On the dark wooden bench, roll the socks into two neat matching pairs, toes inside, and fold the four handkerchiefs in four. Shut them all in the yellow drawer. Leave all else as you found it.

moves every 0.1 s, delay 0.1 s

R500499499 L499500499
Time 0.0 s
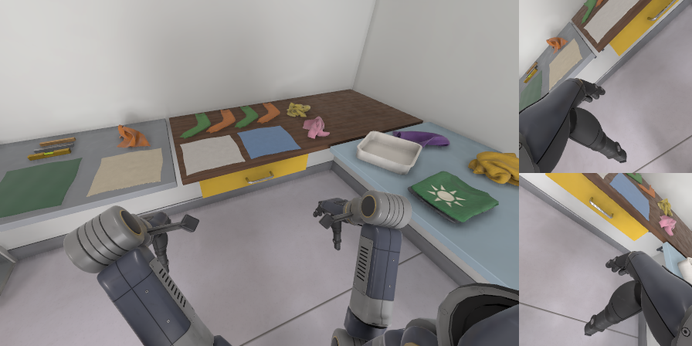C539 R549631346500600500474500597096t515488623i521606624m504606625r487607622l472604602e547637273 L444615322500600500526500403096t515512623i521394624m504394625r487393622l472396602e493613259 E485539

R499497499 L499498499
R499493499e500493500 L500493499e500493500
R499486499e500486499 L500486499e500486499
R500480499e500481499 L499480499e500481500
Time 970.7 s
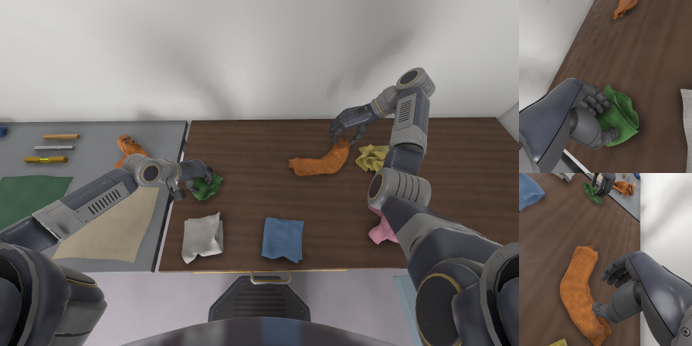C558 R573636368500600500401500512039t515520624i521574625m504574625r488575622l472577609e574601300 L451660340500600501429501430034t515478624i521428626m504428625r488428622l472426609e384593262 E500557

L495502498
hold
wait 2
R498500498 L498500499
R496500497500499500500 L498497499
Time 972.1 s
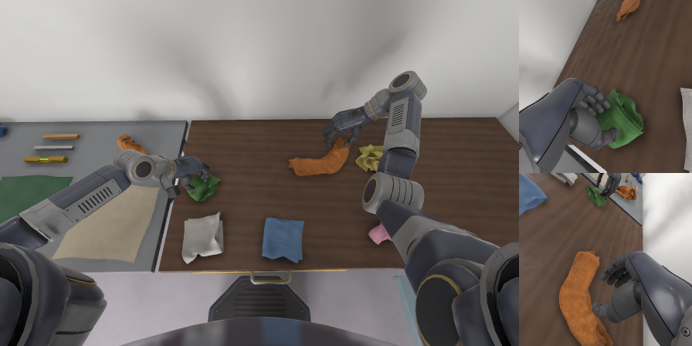C558 R567638367499600500400499508039t515520624i521574625m504574625r488575622l472577609e571604298 L449654339500600500429500430036t515479624i521428625m504428625r488428622l472426609e383590261 E500557

R489503496500498501500 L498485499501500500500
R489504495 L497484499502501499500
R488505495500499500500 L495483500502502497500
R487505495500499500500 L491482501502502497500e495493493
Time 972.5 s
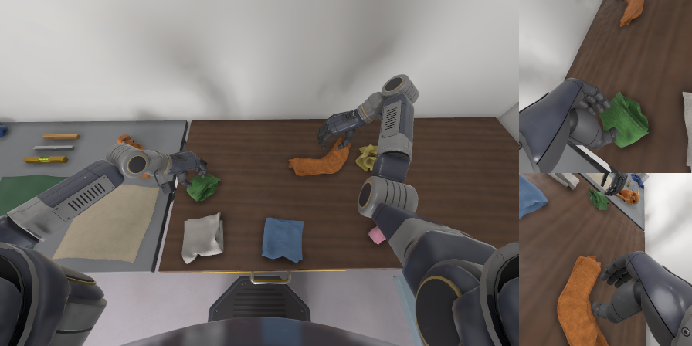C558 R562640365498600500400498506039t515520624i521574625m504574625r488575622l472577609e569606297 L448648339501600502428502431036t515479624i521428625m504428625r488428622l472426609e381587259 E500557

R487505495500499500500 L487480501503502497500e495492491
R488505495500499500500 L484480502503502496500e495494489
R488505495500498500500 L480480503503502496500
R487505495 L477480503503502497500
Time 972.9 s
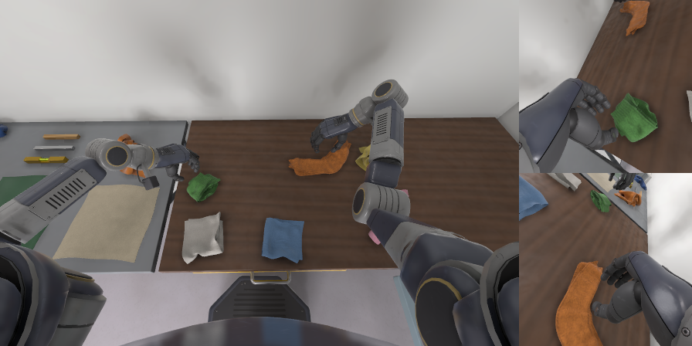C558 R556643363498600500400498504039t515520624i521574625m504574625r488575622l472577609e566609295 L442640341507600506426509433036t515479624i521428625m504428625r488428622l472426609e379585254 E500557

R488505496500499501500 L476480504503501497500
R489505495500499501500 L475480504502501497500
R490505495 L474481504502502497500
R491505496501499500500 L475482504502502498500e498496497
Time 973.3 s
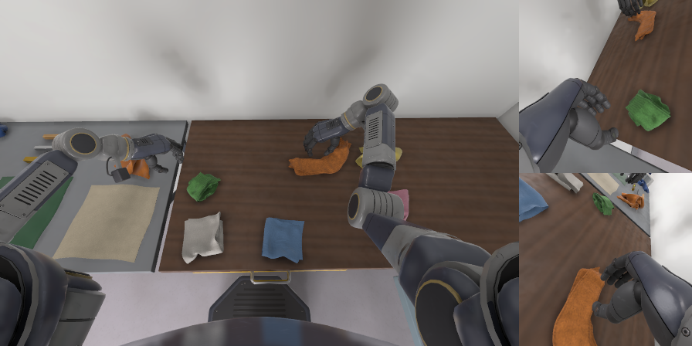C558 R551645362497600499400497502039t515520624i521574625m504574625r488575622l472577609e564611293 L431631343512599510425515435036t515479624i521428625m504428625r488428622l472426609e379584250 E500557

R491504497 L476483504502501498500e498495499
R492504497500499500500 L477484504502501498500e499496500
R493503497 L479485504502501498500e499497502
R494503497500499501500 L481487503502501498500e499497503
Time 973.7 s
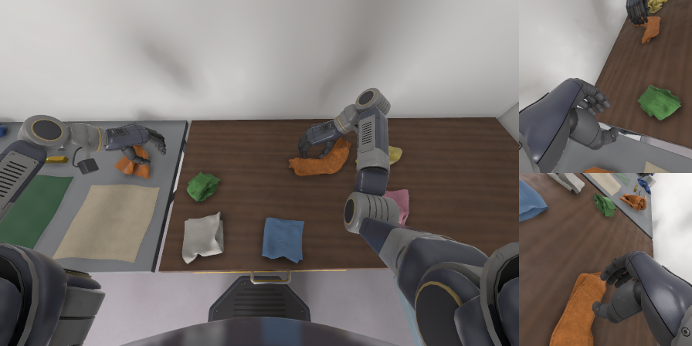C558 R547647361498600500400498501039t515520624i521574625m504574625r488575622l472577609e562613292 L421624346515598513425520437036t515479624i521428625m504428625r488428622l472426609e378583249 E500557

R495503497 L483488502
R496502497 L484489502501501499500
R496502497500499500500 L486490502501501499500
R497502498 L488491502501501499500
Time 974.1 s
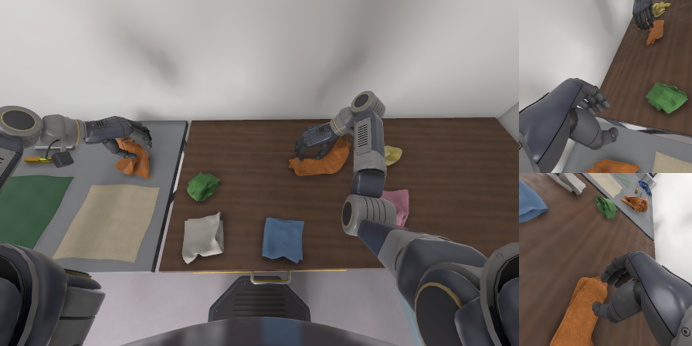C558 R545648360497600500400497500039t515520624i521574625m504574625r488575622l472577609e561613291 L413619347518597515424523439036t515479624i521428625m504428625r488428622l472426609e378582250 E500557

L493494501
R500500499
hold
hold
